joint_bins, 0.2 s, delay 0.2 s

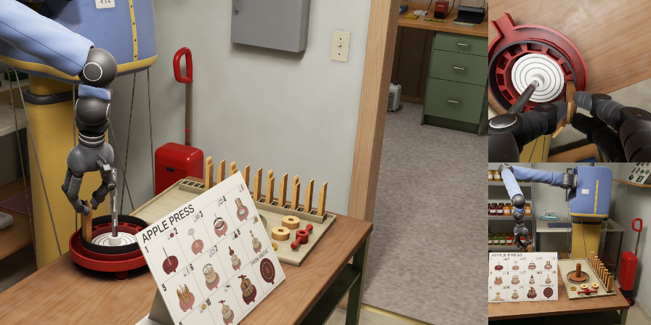R joints 110 62 -132 102 -71 13 -127, 638 -521 190, -18 5 -98, -26 -96 0, 3, tips 0 -13 176, 15 13 178, -15 12 178. Torso joints 847. Camera 1908 -1496 948, -58 72 -37, 77 64 5

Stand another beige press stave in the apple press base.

129 133 130 136 129 117 133 0 128 128 128 128 128 128 128 128 128 127
